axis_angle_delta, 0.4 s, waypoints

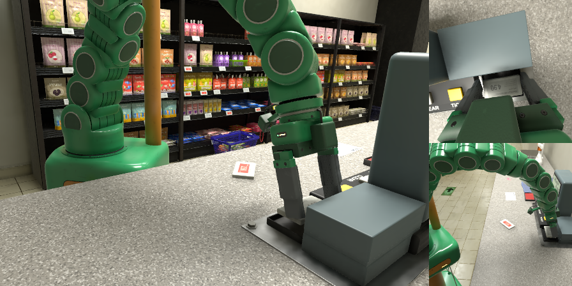R 482 568 49, 24 24 -94, 71 -71 0, 86. Camera 948 465 266, -95 -11 -28, -12 99 4

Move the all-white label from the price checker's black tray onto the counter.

position: -0.1 -14.0 0.5; rotation: -0.01 0.05 1.00 10.1; gripper: 7.2
